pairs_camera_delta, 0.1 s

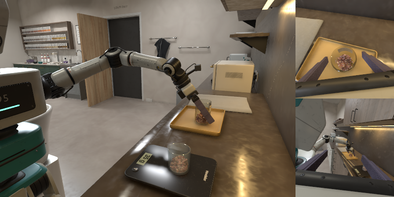R -376 -93 363, 73 -14 67, 68 20 -70, 128. L 255 68 799, 61 77 21, -3 28 -96, 128. Camera 339, -2 -96 -28

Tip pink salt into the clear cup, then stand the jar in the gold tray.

R: position x=+0 y=+0 z=+0 | L: position x=-16 y=-20 z=-6
